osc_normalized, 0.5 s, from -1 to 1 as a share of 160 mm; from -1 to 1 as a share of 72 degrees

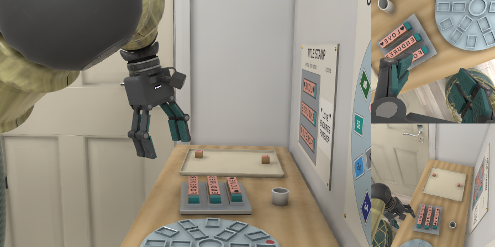R 486 -247 954, 23 -4 -97, -95 -25 -21, 80. Camera 147 -1005 1150, 45 87 -18, 89 -46 -1

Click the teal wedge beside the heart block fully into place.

[-0.149, 0.060, 0.010, -0.027, -0.023, 0.094, -0.43]
